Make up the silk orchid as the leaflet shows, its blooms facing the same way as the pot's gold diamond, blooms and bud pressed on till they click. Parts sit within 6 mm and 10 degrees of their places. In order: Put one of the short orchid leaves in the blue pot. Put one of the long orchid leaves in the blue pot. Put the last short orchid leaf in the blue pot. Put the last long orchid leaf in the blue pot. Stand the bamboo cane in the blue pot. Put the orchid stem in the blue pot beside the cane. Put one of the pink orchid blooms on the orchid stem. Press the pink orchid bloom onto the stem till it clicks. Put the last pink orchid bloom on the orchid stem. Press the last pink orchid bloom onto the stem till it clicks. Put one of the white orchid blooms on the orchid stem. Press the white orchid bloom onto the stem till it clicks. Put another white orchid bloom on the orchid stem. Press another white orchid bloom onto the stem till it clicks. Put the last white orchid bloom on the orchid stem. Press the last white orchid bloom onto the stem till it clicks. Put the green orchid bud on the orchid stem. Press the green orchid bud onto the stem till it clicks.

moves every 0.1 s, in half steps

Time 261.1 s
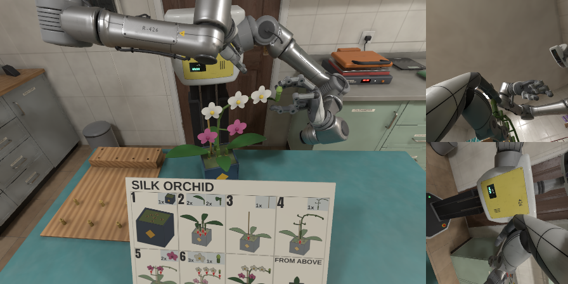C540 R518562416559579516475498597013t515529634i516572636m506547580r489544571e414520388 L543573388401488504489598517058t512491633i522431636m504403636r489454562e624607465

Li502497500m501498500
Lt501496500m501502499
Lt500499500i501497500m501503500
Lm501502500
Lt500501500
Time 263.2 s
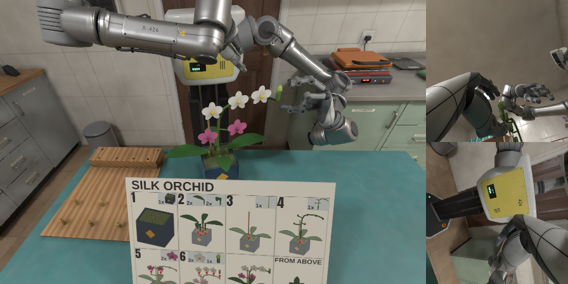C540 R518562416559579516475498597013t515529634i516572636m506547580r489544571e414520388 L550573387401488504489598517061t512488634i526410636m507411635r489457571e626605466

L499498503
hold
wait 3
L490498503
L480496504502500499500
L472496505
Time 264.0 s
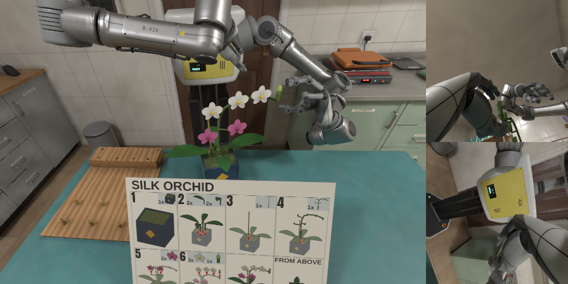C540 R518562416559579516475498597013t515529634i516572636m506547580r489544571e414520388 L548573387401488505489598518061t512488634i526410636m507411635r489457571e626605466

L470496505
L474494504
L480494502
L488496502
hold
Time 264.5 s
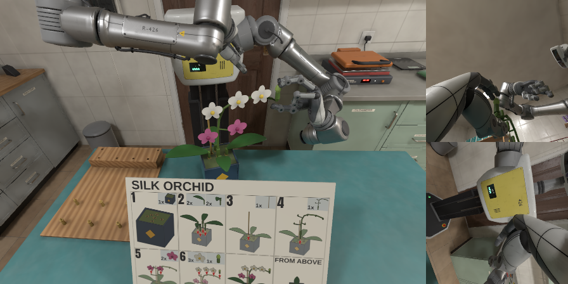C540 R518562416559579516475498597013t515529634i516572636m506547580r489544571e414520388 L543573388401488504489598518061t512488634i526410636m507411635r489457571e624607465

hold
L495498504
L493498504498498501500
hold
hold
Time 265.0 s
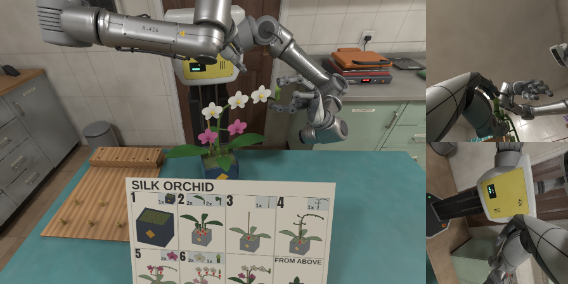C540 R518562416559579516475498597013t515529634i516572636m506547580r489544571e414520388 L542573388401488504489598517061t512488634i526410636m507411635r489457571e624608465

hold
hold
Lt501496500i500503500m500503500
Lt501493500i500507500m500507500
Lt502490500i500510500m500510500
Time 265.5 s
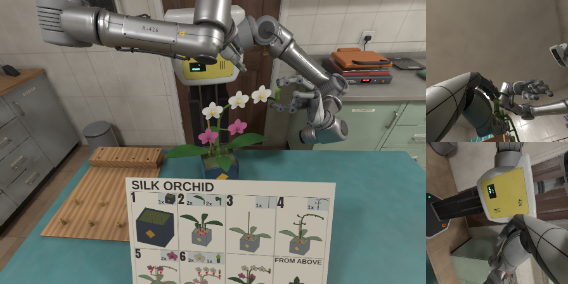C540 R518562416559579516475498597013t515529634i516572636m506547580r489544571e414520388 L542573388401488504489598517053t513483634i526415636m507414635r489457571e624608465

Lt502489501i500511500m500499500
Lt502490501i500500499
Lt500498500i499503499m500501499
Lt500500499i499506499m500506499r500500499
Li499508500r500500497
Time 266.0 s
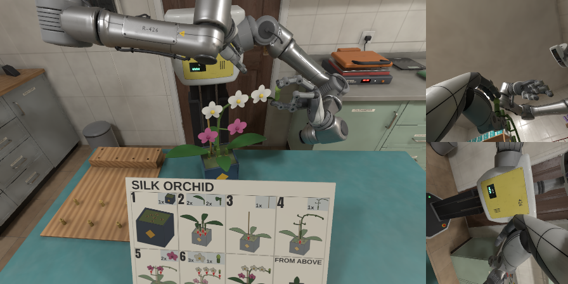C540 R518562416559579516475498597013t515529634i516572636m506547580r489544571e414520388 L542573388401488504489598517046t514477634i526417636m507414635r489456571e624608465

Lt500499499i499506500m500504500
Lt500498499r500500497
Lt500498499r500499497
hold
Lt500498500
Lt500498500r500500499
Lt500498500
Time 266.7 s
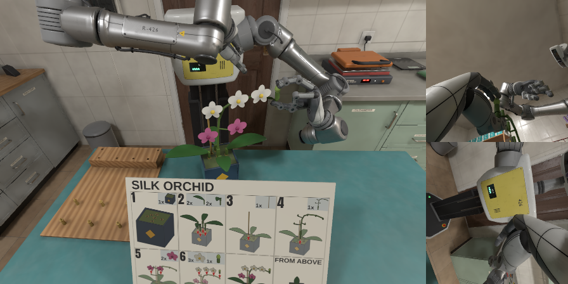C540 R518562416559579516475498597013t515529634i516572636m506547580r489544571e414520388 L542572388401488504489598517046t514478634i526417636m507415636r489456565e624608465

Lt499498500
Lt499498500
Lt499498500
Lt499498499
Lt499498499
Lt499498499i500505499
Lt499498500
Lt499498500
Lt499498500
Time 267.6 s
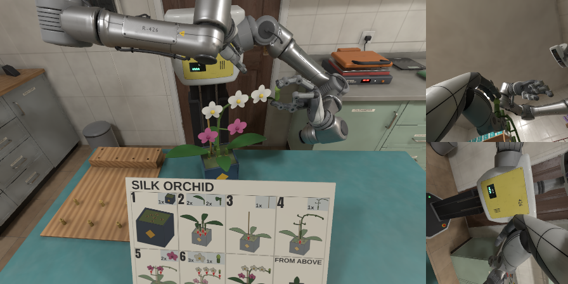C540 R518562416559579516475498597013t515529634i516572636m506547580r489544571e414520388 L542572388401488504489598517045t514478634i527418636m507415636r489456565e624608465

Lt499498500
Lt499498500
Lt499498500
Lt499498499
Lt499498499
Lt499498499
Lt499498500
Lt499498500
Lt499498500
Lt499498500
Lt499498500
Lt499498500
Lt499498499
Lt499498499m500503499
Lt499498499
Lt499498500i499505499
Lt499498500
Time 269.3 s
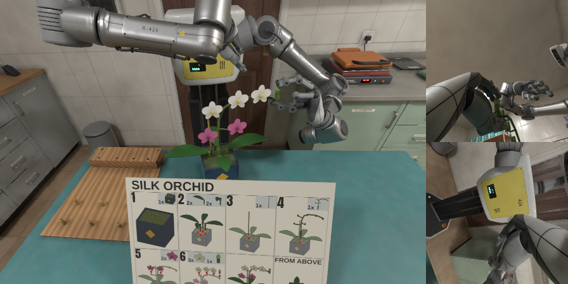C540 R518562416559579516475498597013t515529634i516572636m506547580r489544571e414520388 L542572388401488504489598517045t514478633i527418636m507415635r489456565e624608465

Lt500498500
Lt500498500i499504500
Lt500498500
Lt500498500
Lt500498500
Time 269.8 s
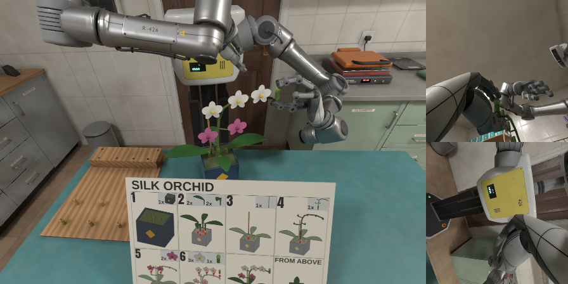C540 R518562416559579516475498597013t515529634i516572636m506547580r489544571e414520388 L542573388401488504489598517045t514478634i526417636m507415635r489456565e624608465

Lt500498500
Lt500498500
Lt500498500
Lt500498499i499505499
Lt500498499
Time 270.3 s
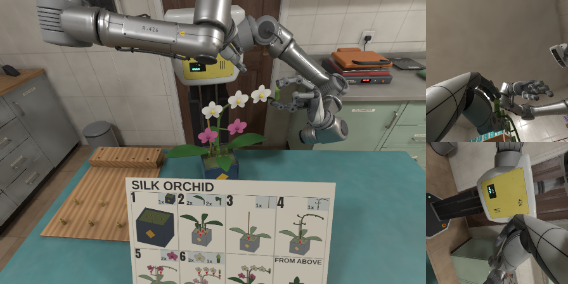C540 R518562416559579516475498597013t515529634i516572636m506547580r489544571e414520388 L542573388401488504489598517045t514478634i526418636m507415635r489456565e624608465

Lt500498500
Lt499498500
Lt500498500
Lt500498500
Lt500498500
Lt500495499i499506499m500504499
Lt500487497i498510498m500508498
Lt501477494i498515497m500512497r500499499
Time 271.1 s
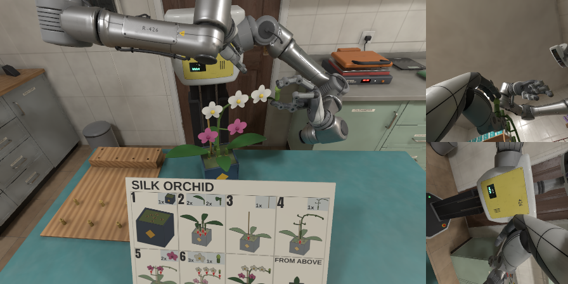C540 R518562416559579516475498597013t515529634i516572636m506547580r489544571e414520388 L542572388401488504489598517044t514477634i526418635m507416635r489456565e624608465

Lt502475493i498516497m500514497r500499497
Lt501475493i498517497
L499498503t501475493i497517497r500499497
Lt501475493
Lt501475493r500499498
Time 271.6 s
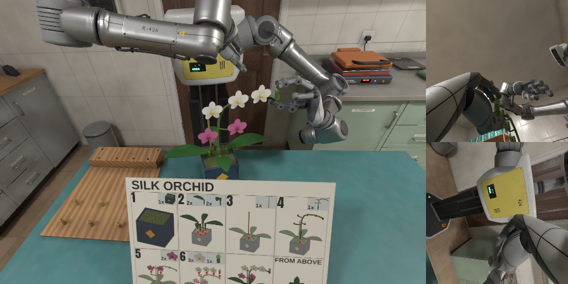C540 R518562416559579516475498597013t515529634i516572636m506547580r489544571e414520388 L542573388401488504489598517040t514475634i527420636m507419635r489454561e624608465

Lt501475493
Lt501477494i497516497m500510498
Lt502470490i497519495m500513496
Lt502468490i497520495m500514496
Lt502468489
Lt502468489i496520495
Lt502468489
Lt502469490
Lt502469490
Lt502468490
Lt502468489
Lt502468489
Lt502468489
Lt502468489
Lt502468489
Lt502468489
Lt502468490
Lt502468490
Lt502468489
Lt502468489
Lt502468489
Lt502468489
Lt502468489
Lt502468489
Lt502468489i496521495
Lt502468489
Lt502468489
Lt502468489
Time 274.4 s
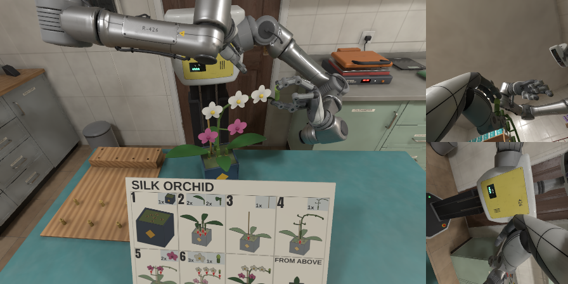C540 R518562416559579516475498597013t515529634i516572636m506547580r489544571e414520388 L542573388401488504489598517039t514475634i527420636m507420635r489453560e624608465

Lt502468490
Lt502468490
Lt502468489
Lt502468489
Lt502468489
Lt501468489
Lt501468489
Lt501468489
Lt501468489
Lt501468489
Lt501468489
Lt501468489
Lt501468489
Lt501468489
Lt501468489
Lt501468489
Lt501468489
Lt501468489
Lt501468489
Lt501468489m501513496
Lt501468489
Lt501468489
Lt501468489
Lt501468489
Lt501468489
Lt501468489
Lt501468489
Lt501468489
Lt501468489
Lt501468489
Lt498510500i501489500m499500501
Lt497519499i500487500m498500501
Lt497520499i499485500m497500501
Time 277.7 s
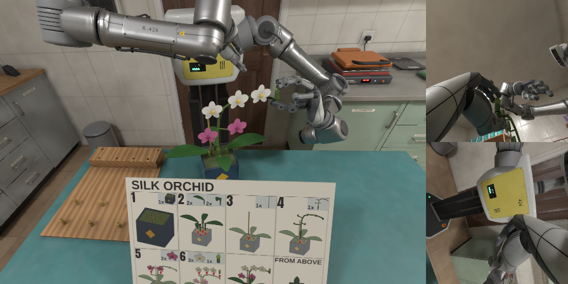C540 R518562416559579516475498597013t515529634i516572636m506547580r489544571e414520388 L542573388401488504489598517049t513481634i528413636m506419636r489453560e624608465

Lt498513500i499488500m498501501
Lt500502501i499499500m501500500
Lt501495501i499504500
Li499506500
Lt501496500
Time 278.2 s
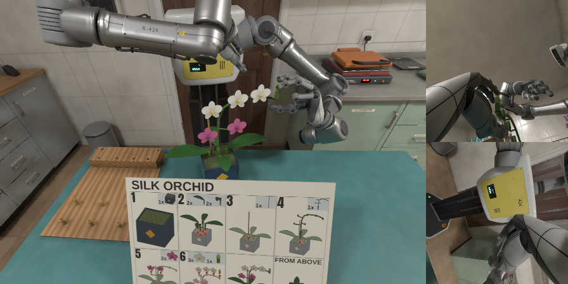C540 R518562416559579516475498597013t515529634i516572636m506547580r489544571e414520388 L542573388401488504489598517060t512490634i526408636m506420636r489453560e624608465

hold
hold
Lt500499500
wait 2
Li500502499m501491499r500503511
hold
Li500501500
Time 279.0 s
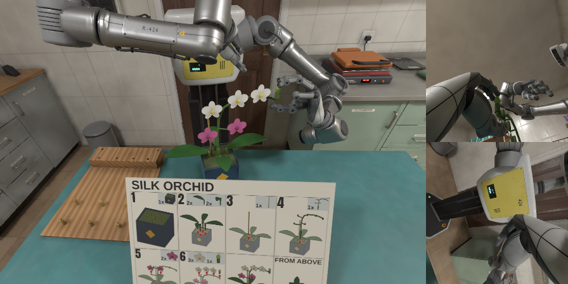C540 R518562416559579516475498597013t515529634i516572636m506547580r489544571e414520388 L542573388401488504489598517060t512488634i526410635m507413635r489457569e624608465

hold
hold
hold
L505498503
L513500502
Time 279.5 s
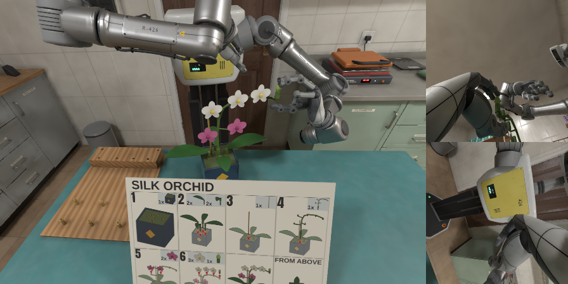C540 R518562416559579516475498597013t515529634i516572636m506547580r489544571e414520388 L543573388401488504489598517062t512488634i526410636m507411635r489456571e624608465

L523502501
L530502501
L525502500
L515500502
L505500503
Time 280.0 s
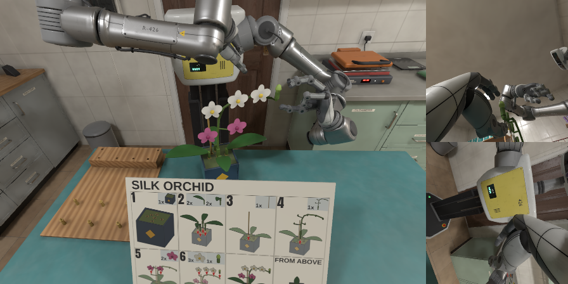C540 R518562416559579516475498597013t515529634i516572636m506547580r489544571e414520388 L550573387401488504489598517061t512488634i526410636m507411635r489456571e626605467

hold
hold
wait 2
L490496503499500498500
L481494506
L473494507499500498500
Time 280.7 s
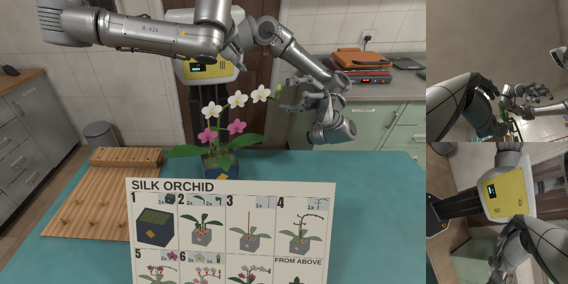C540 R518562416559579516475498597013t515529634i516572636m506547580r489544571e414520388 L548573388401489504490598517061t512488634i526410636m507411635r489456571e626605467

L469494508
L472494505
L478496503
hold
hold
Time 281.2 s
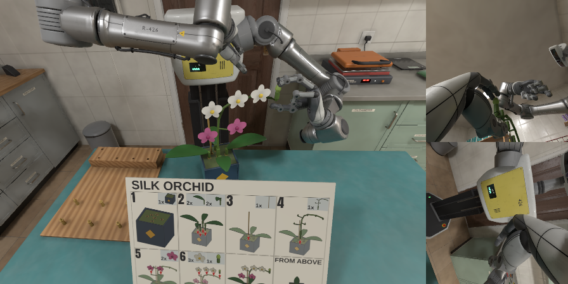C540 R518562416559579516475498597013t515529634i516572636m506547580r489544571e414520388 L543573388401489504490598517062t512488634i526410636m507410635r489456571e624607466

L497498503
hold
hold
hold
hold
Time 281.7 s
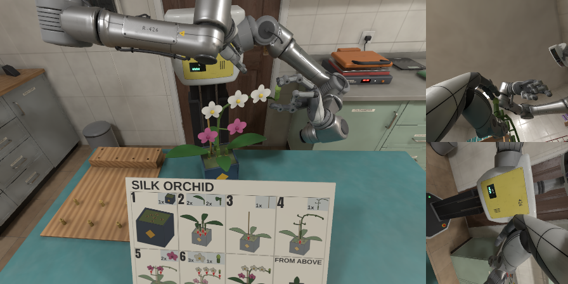C540 R518562416559579516475498597013t515529634i516572636m506547580r489544571e414520388 L542573388401489504490598517062t512488634i526410636m507410635r489456571e624607466

Lt500499500
Lt501495500i500504500m500504500
Lt501492500i500507500m500507500
Lt502490500i500510500m500510500
Lt502489500i500511500m500498500
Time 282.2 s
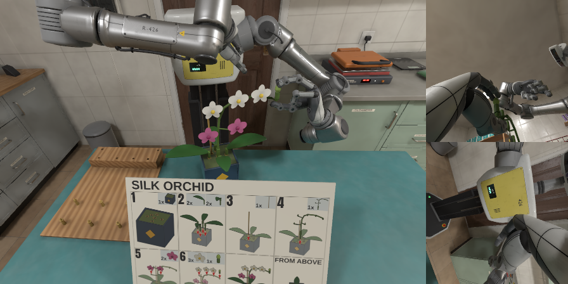C540 R518562416559579516475498597013t515529634i516572636m506547580r489544571e414520388 L543573388401489504490598517049t513481634i526417636m507414635r489456571e624607466

Lt502490500i500504500
Lt500501500m499503500
L499498503t499501499i499500499m500509499r500500498
Lt499501499m500509499r500500497
Lt500497499i499503499m500507499r500500497
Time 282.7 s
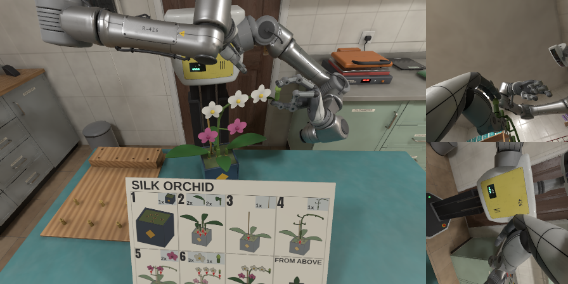C540 R518562416559579516475498597013t515529634i516572636m506547580r489544571e414520388 L543572388401489504490598517045t514478634i526420635m507414636r489456570e624607466

Lt500496500i500503500r500500497
Lr500499497
Lt500497500
Lt500497500
Li499501500
hold
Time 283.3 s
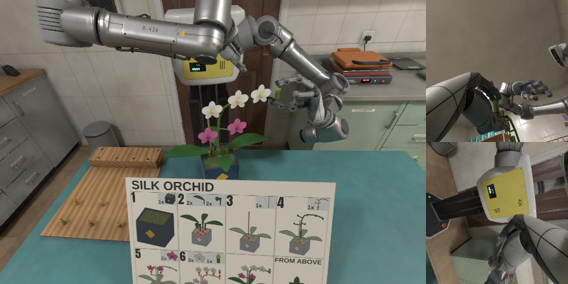C540 R518562416559579516475498597013t515529634i516572636m506547580r489544571e414520388 L543572389401489504490598517044t514478634i526421635m507414636r489455566e624607466

Lt500497499
Lt500497499
Lt500497499
Lt500497500
Lt500497500
Lt500497500
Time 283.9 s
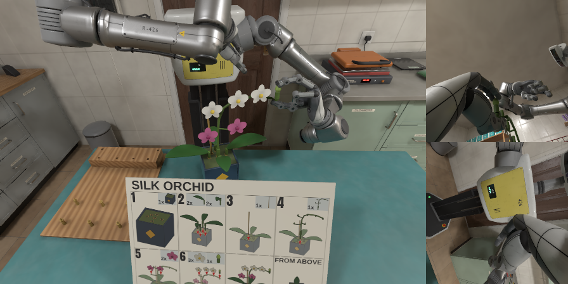C540 R518562416559579516475498597013t515529634i516572636m506547580r489544571e414520388 L543572389401489504490598517044t514478634i526421636m507414636r489455566e624607466

Lt500497499
Lt500497499
Lt500497499
Lt500497500
Lt500497500
Lt500497500
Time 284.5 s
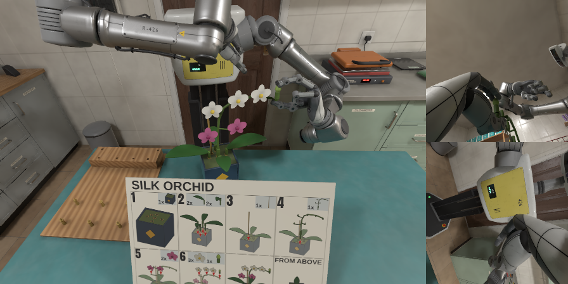C540 R518562416559579516475498597013t515529634i516572636m506547580r489544571e414520388 L543572389401489504490598517044t514478634i526421636m507414636r489455566e624607466

Lt500497500
Lt500497499
Lt499497499
Lt499497499
Lt499497500
Lt499497500
Lt499497500
Lt499497499
Lt499497499
Lt499497499
Lt499497500
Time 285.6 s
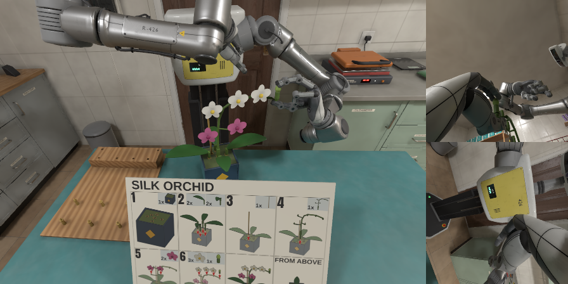C540 R518562416559579516475498597013t515529634i516572636m506547580r489544571e414520388 L543572389401489504490598517044t514478634i526421636m507414636r489455566e624607466

Lt499497500
Lt499497500
Lt499497500
Lt499497499
Lt499497499
Lt499497499
Lt499497500
Lt499497500
Lt499497500
Lt499497499
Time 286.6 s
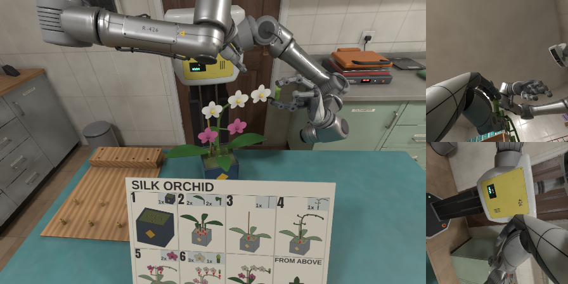C540 R518562416559579516475498597013t515529634i516572636m506547580r489544571e414520388 L543572389401489504490598517044t514478634i526421636m507414636r489455566e624607466

Lt499497499
Lt499497499
Lt499497500
Lt499497500
Lt499497500
Lt499497499
Lt499497499
Lt499497499
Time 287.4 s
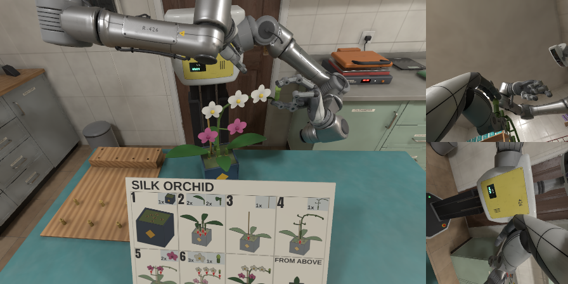C540 R518562416559579516475498597013t515529634i516572636m506547580r489544571e414520388 L543572389401489504490598517044t514478634i526421636m507414636r489455566e624607466

Lt499496500i500502500
Lt499488498i499506499m500510498
Lt500479495i499511497m500515496r500500499
Lt501474493i498513497m500518496r500499497
Lt501475493m500518495
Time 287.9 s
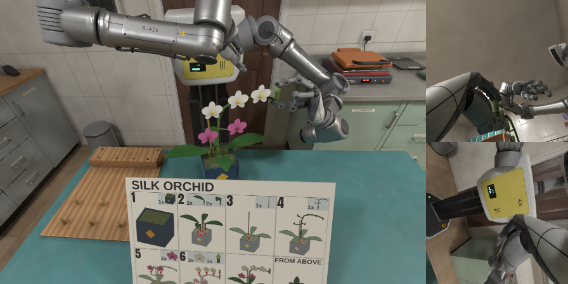C540 R518562416559579516475498597013t515529634i516572636m506547580r489544571e414520388 L543573388401489504490598517038t514475633i526426634m507415636r489455564e624607466

Lt501475493m500519495r500499497
Lt501475493i499508498m500519495r500499498
Lt501475493r500499498
Lt500475493
Lt500475493
Lt500475493
Lt499495499i500500501m500502500
Lt497518500i500499500m500490501
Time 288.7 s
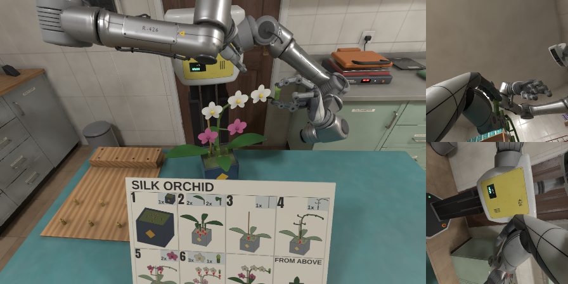C540 R518562416559579516475498597013t515529634i516572636m506547580r489544571e414520388 L543573388401489504490598517039t514475634i526427635m507414636r489453561e624607466

Lt497520500i500501500
Lt497518499i499502498m500490500
Lt499506499i499501500m500494499
Lt500497500m500498499
Lt501495501m500501499
